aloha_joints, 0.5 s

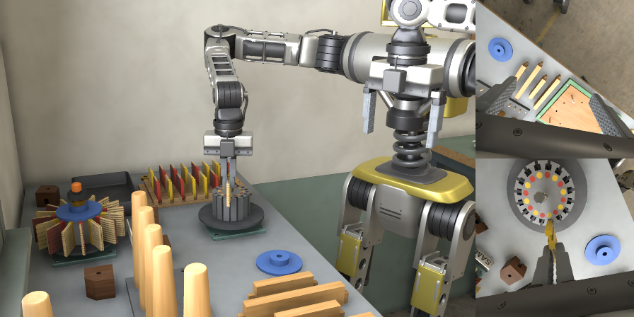R joints 99 54 -114 112 -91 73 -167, 408 -235 151, 0 0 -100, -69 72 0, 6. L joints 118 46 -96 114 -67 95 -112, 369 164 347, 0 0 -100, 0 100 0, 110. Torso joints 487. Base. Camera 1144 577 585, -65 -69 -32, -73 69 0
[2.055, 0.806, -1.672, 1.996, -1.164, 1.660, -1.949, 1.00, 1.736, 0.946, -1.987, 1.948, -1.585, 1.272, -2.919, 0.05, 0.487, 0.000, 0.000, 0.000]

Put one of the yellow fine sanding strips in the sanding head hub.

[2.055, 0.806, -1.672, 1.996, -1.164, 1.660, -1.949, 1.00, 1.647, 0.921, -2.013, 1.911, -1.661, 1.193, -2.907, 0.00, 0.487, 0.000, 0.000, 0.000]
